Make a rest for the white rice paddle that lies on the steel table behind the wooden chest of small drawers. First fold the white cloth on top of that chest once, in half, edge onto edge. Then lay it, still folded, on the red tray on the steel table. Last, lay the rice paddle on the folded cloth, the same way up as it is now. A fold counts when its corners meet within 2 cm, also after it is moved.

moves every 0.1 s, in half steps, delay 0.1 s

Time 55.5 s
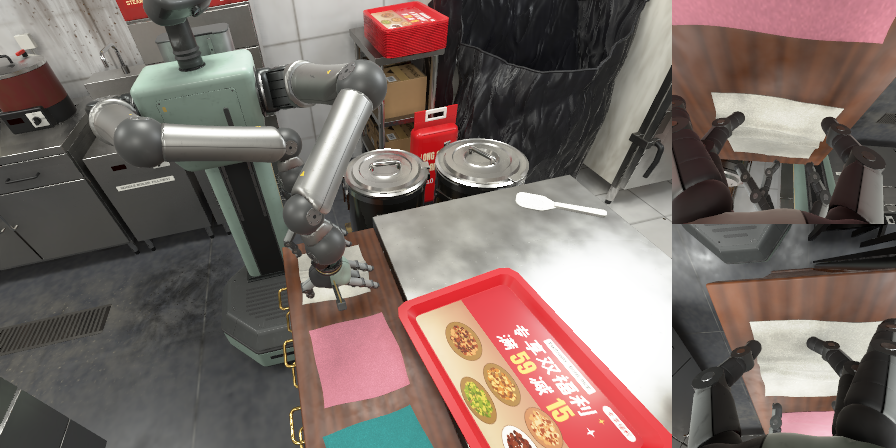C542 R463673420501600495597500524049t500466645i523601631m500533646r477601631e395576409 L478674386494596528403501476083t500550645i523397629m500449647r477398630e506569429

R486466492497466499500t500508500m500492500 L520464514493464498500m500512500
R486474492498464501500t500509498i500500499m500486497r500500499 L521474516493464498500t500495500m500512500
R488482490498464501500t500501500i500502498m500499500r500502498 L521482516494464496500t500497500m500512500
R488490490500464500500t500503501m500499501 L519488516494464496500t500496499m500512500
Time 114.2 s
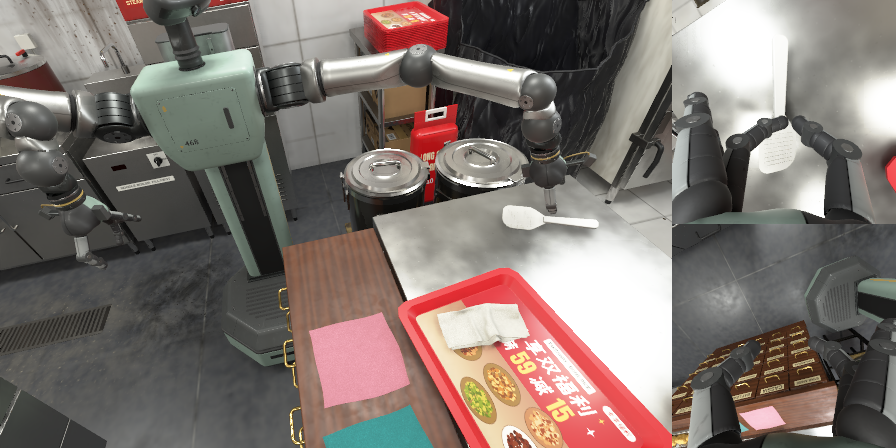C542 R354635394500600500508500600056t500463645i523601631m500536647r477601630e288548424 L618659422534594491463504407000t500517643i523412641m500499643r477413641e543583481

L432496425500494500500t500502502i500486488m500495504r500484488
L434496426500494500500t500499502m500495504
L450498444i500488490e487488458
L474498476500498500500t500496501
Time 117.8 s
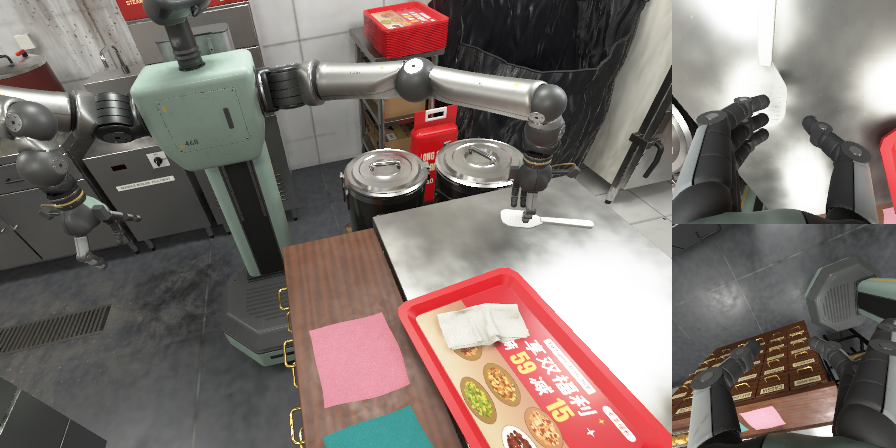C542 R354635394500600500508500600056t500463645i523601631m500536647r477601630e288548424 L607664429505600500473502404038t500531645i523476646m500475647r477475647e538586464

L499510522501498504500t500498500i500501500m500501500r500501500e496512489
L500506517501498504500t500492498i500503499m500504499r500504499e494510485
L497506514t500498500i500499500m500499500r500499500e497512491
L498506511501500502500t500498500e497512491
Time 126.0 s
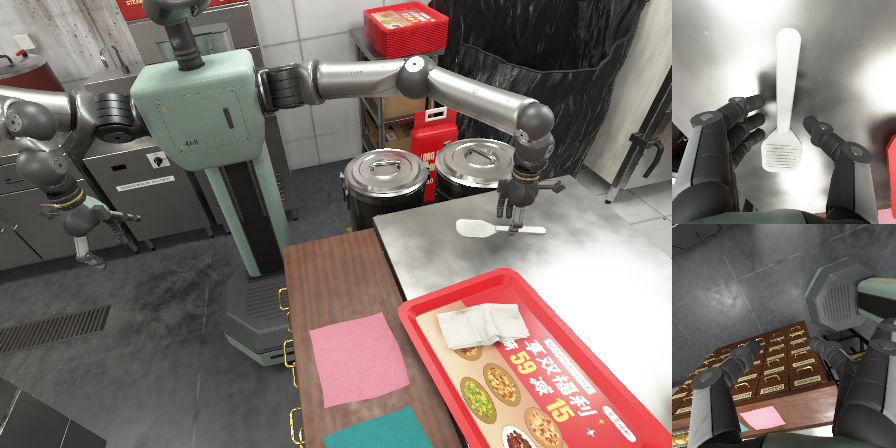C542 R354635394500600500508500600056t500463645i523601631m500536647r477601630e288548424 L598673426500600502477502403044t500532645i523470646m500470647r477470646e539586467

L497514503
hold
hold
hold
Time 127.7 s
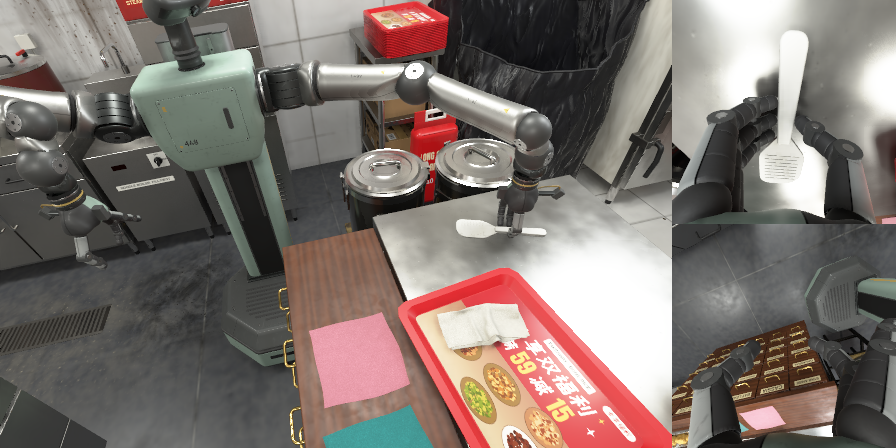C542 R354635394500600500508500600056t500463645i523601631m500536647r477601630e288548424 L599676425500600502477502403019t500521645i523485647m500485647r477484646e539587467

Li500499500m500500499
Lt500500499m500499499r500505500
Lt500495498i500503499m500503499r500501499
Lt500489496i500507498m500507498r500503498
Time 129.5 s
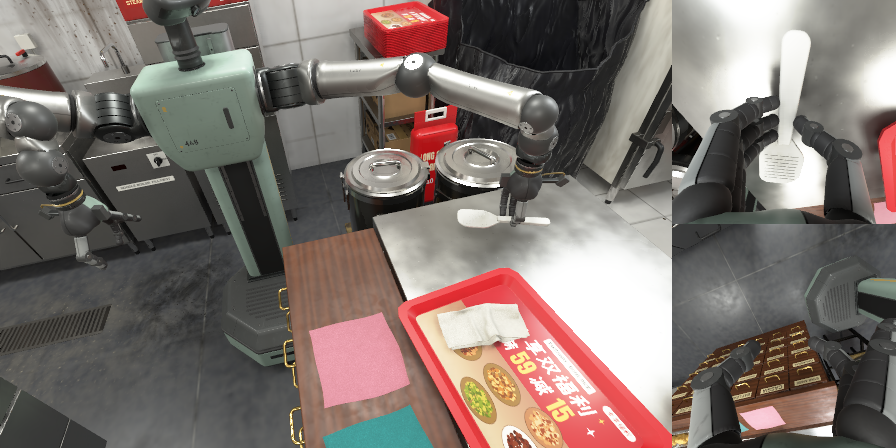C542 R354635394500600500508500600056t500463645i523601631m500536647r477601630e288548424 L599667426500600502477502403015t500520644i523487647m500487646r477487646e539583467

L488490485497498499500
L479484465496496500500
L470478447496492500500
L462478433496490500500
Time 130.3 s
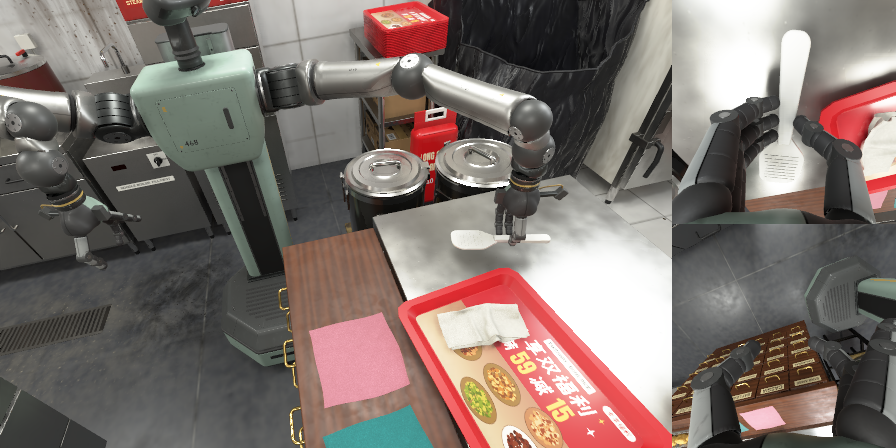C542 R354635394500600500508500600056t500463645i523601631m500536647r477601630e288548424 L586662401502600494489494401015t500520644i523487647m500487646r477487646e535581459

L458496420491488499500
L455496419489488500500
L456498420489488500500t500486495i500508497m500509497
L458496422491488499500
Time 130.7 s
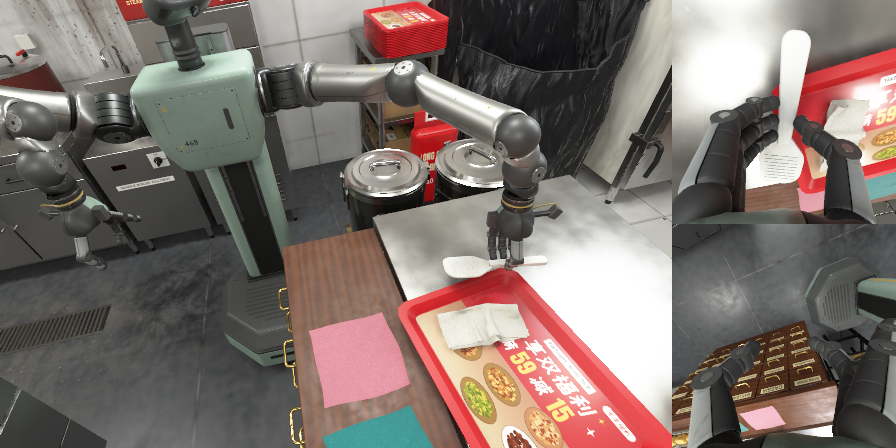C542 R354635394500600500508500600056t500463645i523601631m500536647r477601630e288548424 L577662382503599487498487401015t500520644i523487647m500487646r477487646e531582451

L456498420490486497500
L456500420489486498500
L460508425
L467514433e417534409
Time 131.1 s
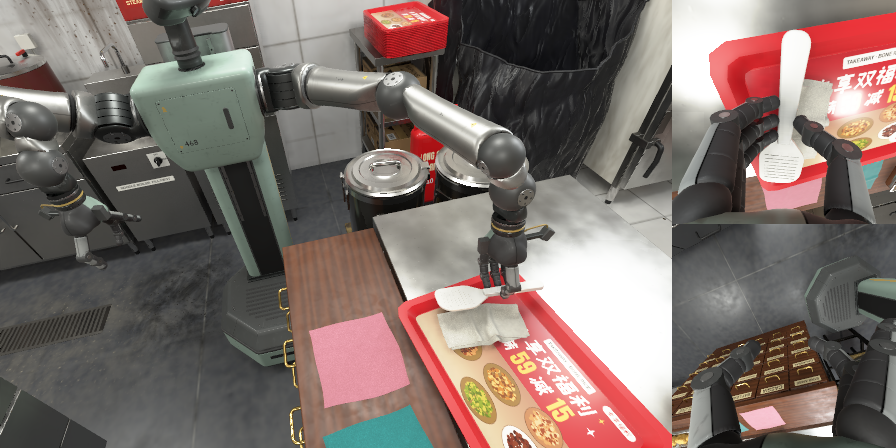C542 R354635394500600500508500600056t500463645i523601631m500536647r477601630e288548424 L568663365505598482507481402015t500520644i523487646m500487646r477487646e521585438

L470512447497500499500e428536431
L479506465e452530458
L491504486e476518481
Le492508495
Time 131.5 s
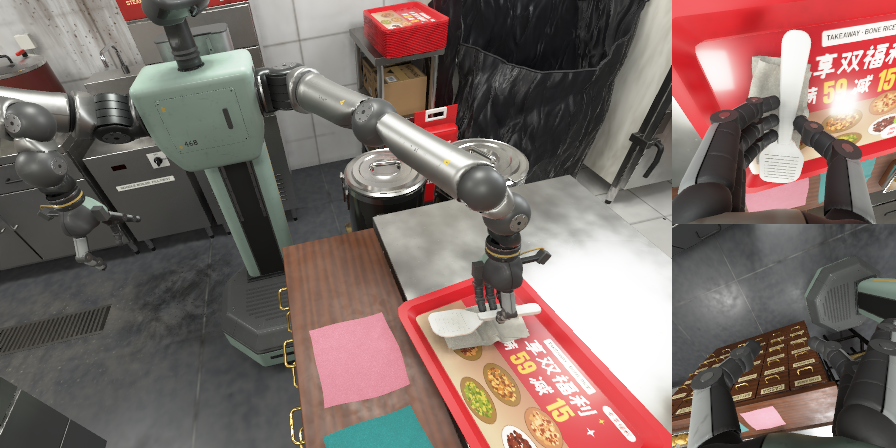C542 R354635394500600500508500600056t500463645i523601631m500536647r477601630e288548424 L564666355505598481507481402015t500520644i523487646m500487646r477487646e510590428

hold
hold
hold
L496498506
L498502505
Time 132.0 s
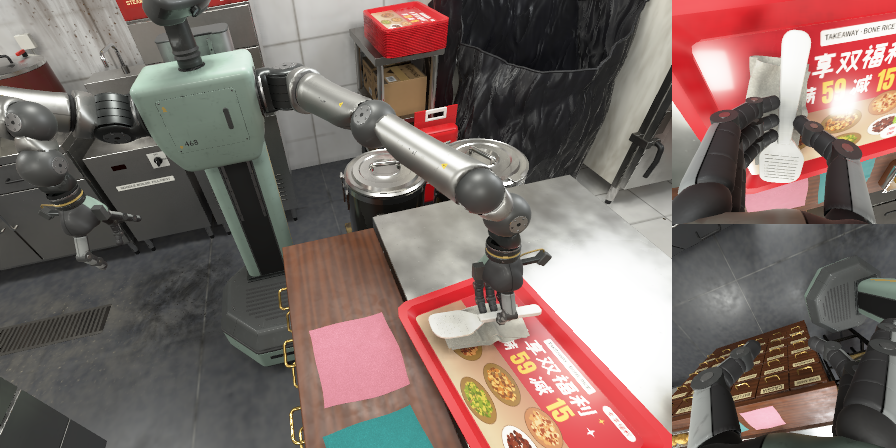C542 R354635394500600500508500600056t500463645i523601631m500536647r477601630e288548424 L564666356505598481507481402015t500520644i523487646m500487646r477487646e510590428

L504508505
L506514504
L504516505m500510496
L502516506
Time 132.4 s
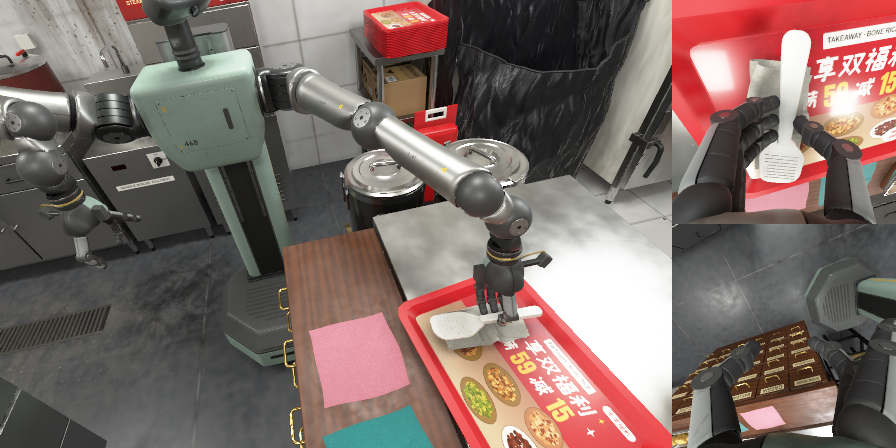C542 R354635394500600500508500600056t500463645i523601631m500536647r477601630e288548424 L565668356505598481507481402015t500520644i523487646m500487646r477487646e510592428

L500516504
L498512505
hold
Lt500485494m500508497
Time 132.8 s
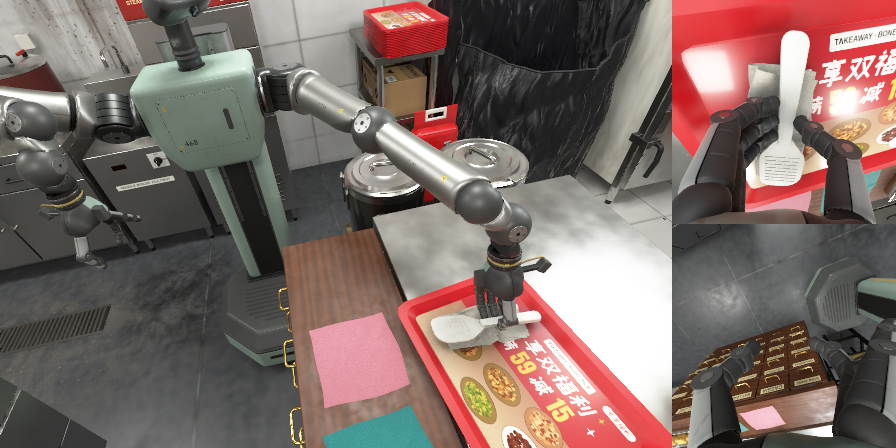C542 R354635394500600500508500600056t500463645i523601631m500536647r477601630e288548424 L566672356505598481507481402015t500520645i523486647m500487646r477488646e511594428

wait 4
L498498505
hold
hold
hold
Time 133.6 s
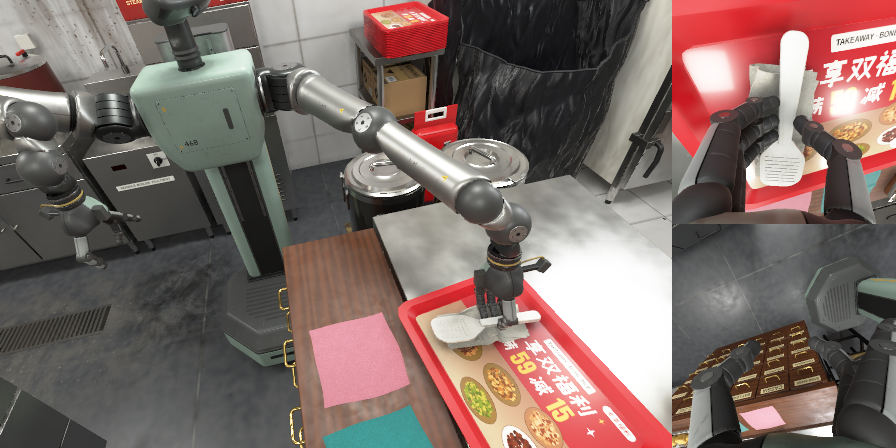C542 R354635394500600500508500600056t500463645i523601631m500536647r477601630e288548424 L566672356505598481507481402015t500520644i523486647m500487646r477488646e511594428

Lt500492498i500504499m500504499r500503499
Lt500499500i500501500m500501500r500501500
Lt500501500i500499500m500499500r500499500
hold
Lt500500499i500499500m500499500r500498500
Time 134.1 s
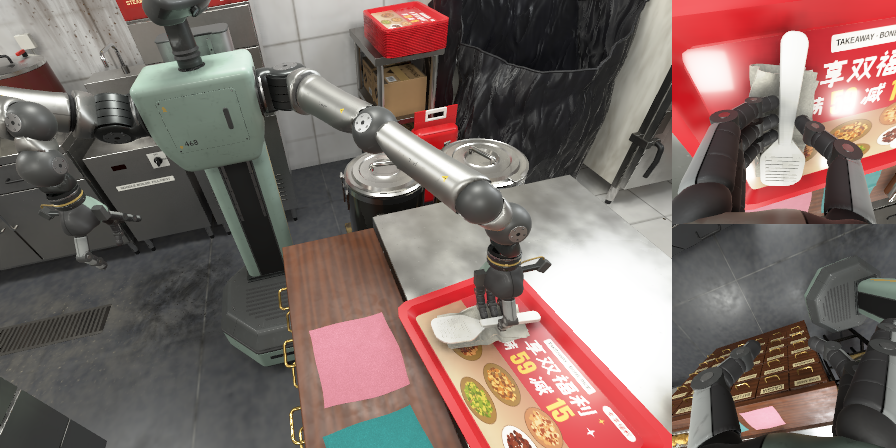C542 R354635394500600500508500600056t500463645i523601631m500536647r477601630e288548424 L566672356505598481507481402019t500522645i523485647m500486647r477487646e511594428

Lt500501500i500499500m500499500
Lt500505500i500495500m500494500r500495500
Lt500508500i500489500m500489500r500489501
Lt500506500
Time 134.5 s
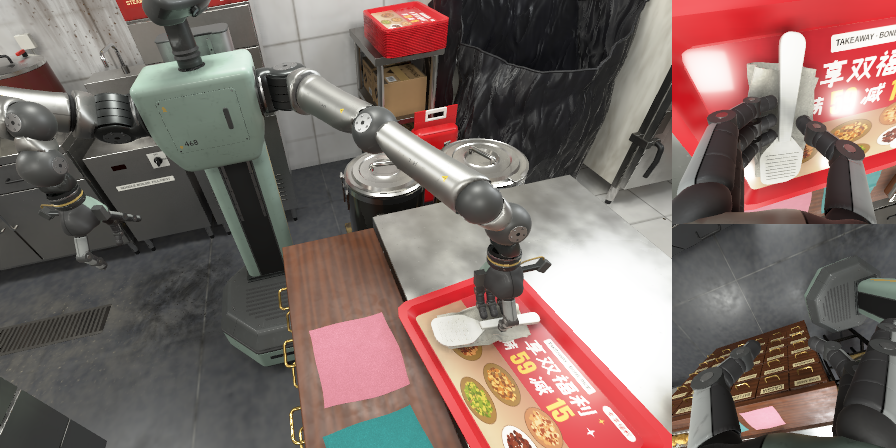C542 R354635394500600500508500600056t500463645i523601631m500536647r477601630e288548424 L566672356505598481507481402027t500526645i523480647m500481647r477482646e511594428

Lt500503500
Lt500499500m500497500r500496500
Lt500499500
L498496505
hold
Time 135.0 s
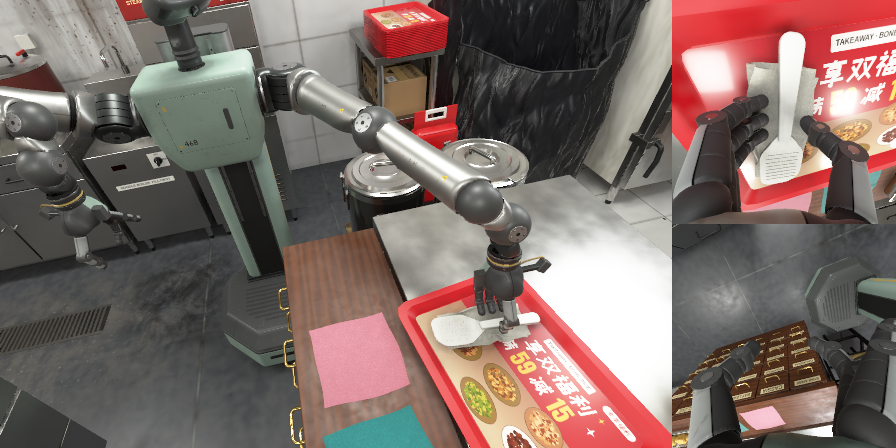C542 R354635394500600500508500600056t500463645i523601631m500536647r477601630e288548424 L566672356505598481507481402036t500528645i523474647m500474647r477474647e511594428

L498494505
L495490504
L495488504
L497484503
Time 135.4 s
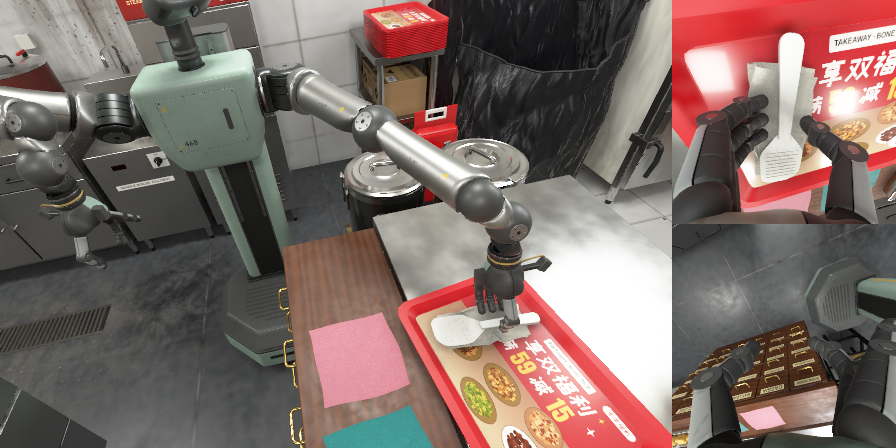C542 R354635394500600500508500600056t500463645i523601631m500536647r477601630e288548424 L566671356505598481507481402036t500528645i523474647m500474647r477474647e511593428

L498476505
L496462506
L492448512
L484434521e521448522
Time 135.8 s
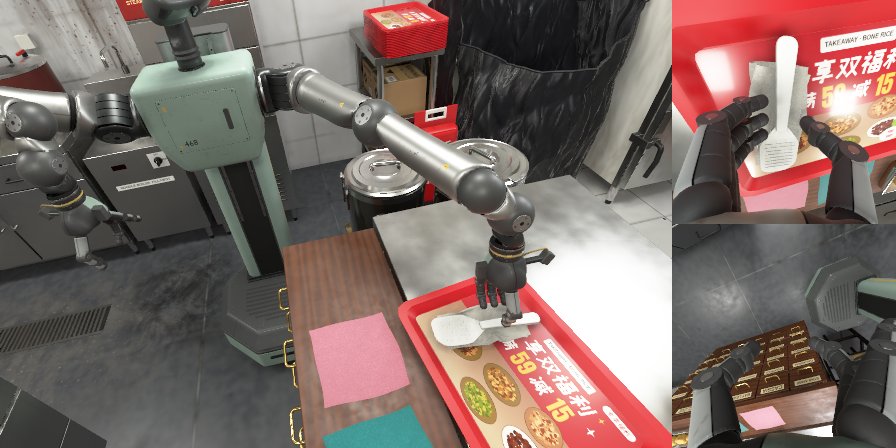C542 R354635394500600500508500600056t500463645i523601631m500536647r477601630e288548424 L566663357505598481507480402036t500528645i523474647m500474647r477474647e512588429

L475432535503498501500e554430555
L466438547503500501500
L460442553
L454444555500502500500
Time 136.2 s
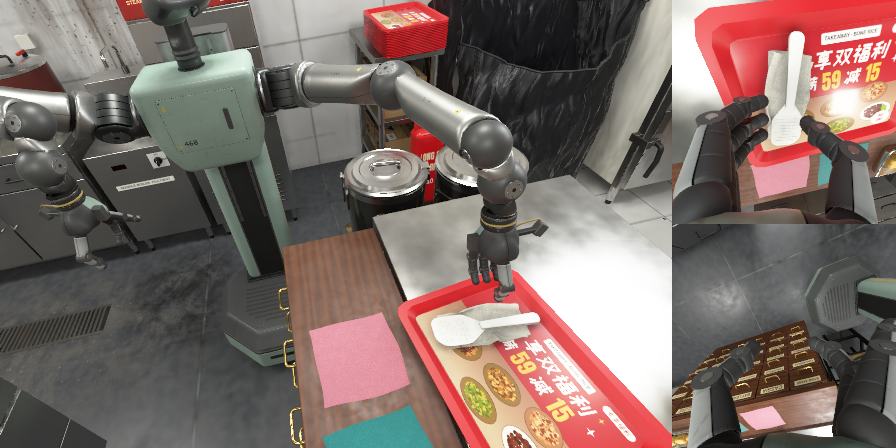C542 R354635394500600500508500600056t500463645i523601631m500536647r477601630e288548424 L560649365505598481508481402036t500528645i523474647m500474647r477474647e526574446

L452446556e538462575
L452448556e525458568
L457454552e516464554
L467462542e510476539
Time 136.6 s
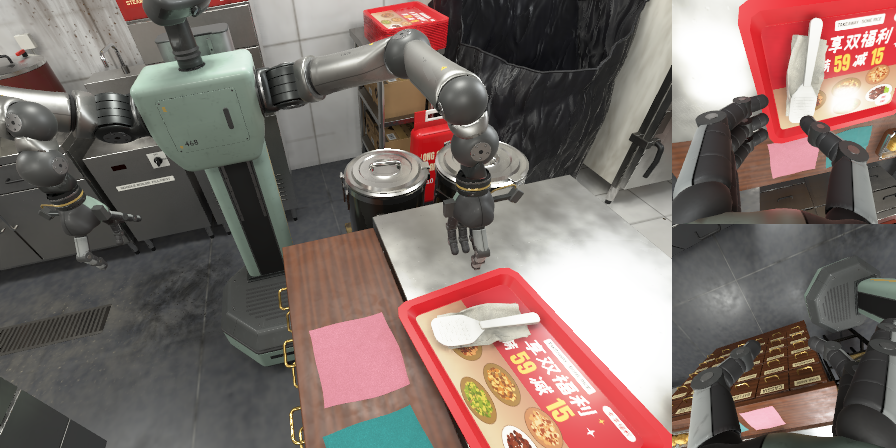C542 R354635394500600501508499600056t500463645i523601631m500536647r477601630e288548424 L551639375506598481507480402036t500528645i523474647m500474647r477474647e532568460

L477474530e504482522
L488488515e498488507
hold
hold
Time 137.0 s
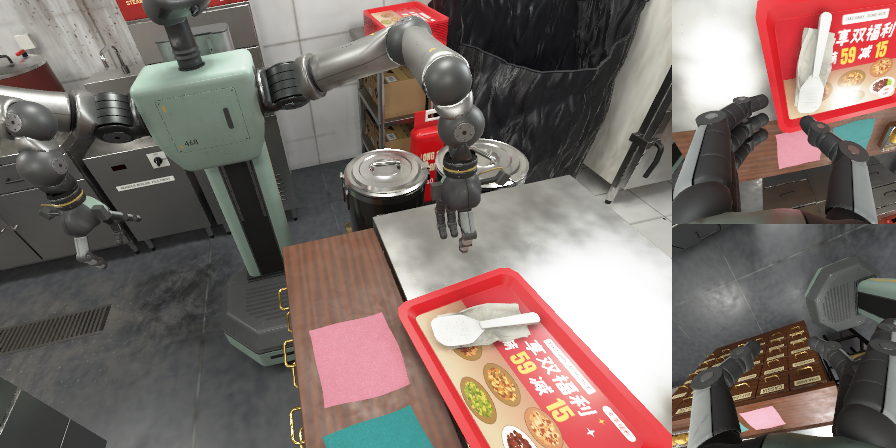C542 R354635394500600500508500600056t500463645i523601631m500536647r477601630e288548424 L548635380505598481507481402036t500528645i523474647m500474647r477474647e534563467

hold
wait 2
L497498499
L497498499
hold
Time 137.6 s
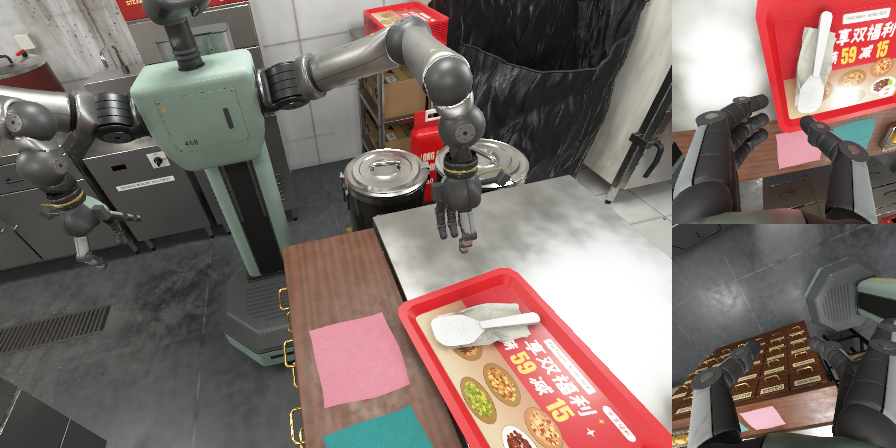C542 R354635394500600500508500600056t500463645i523601631m500536647r477601630e288548424 L548635380505598481507481402036t500528645i523474647m500474647r477474647e534563466

hold
hold
hold
hold
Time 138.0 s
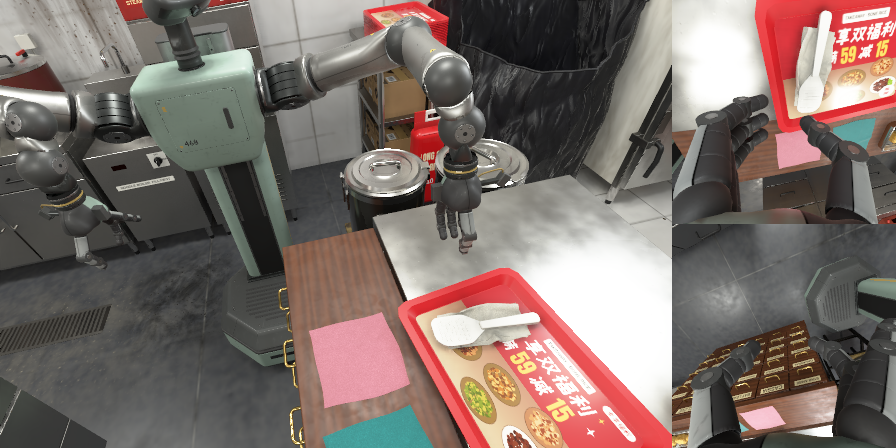C542 R354635394500600500508500600056t500463645i523601631m500536647r477601630e288548424 L548635380505598481507481402036t500528645i523474647m500474647r477474647e534563466

hold
hold
hold
hold
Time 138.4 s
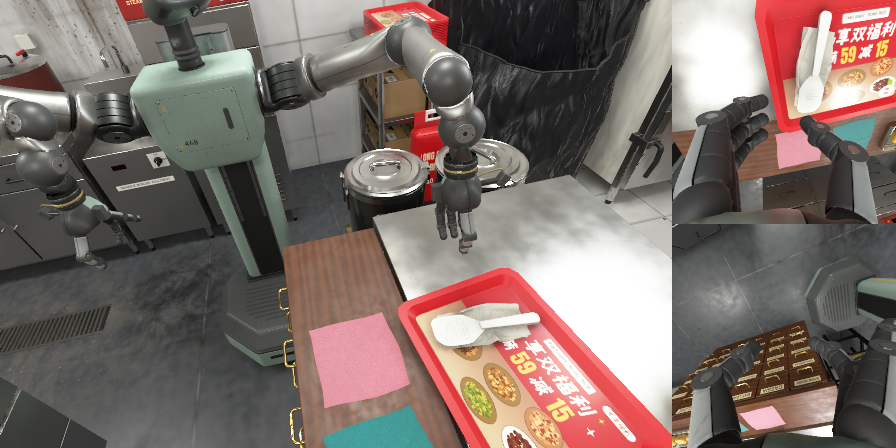C542 R354635394500600500508500600056t500463645i523601631m500536647r477601630e288548424 L548635380505598481507481402036t500528645i523474647m500474647r477474647e534563466

done
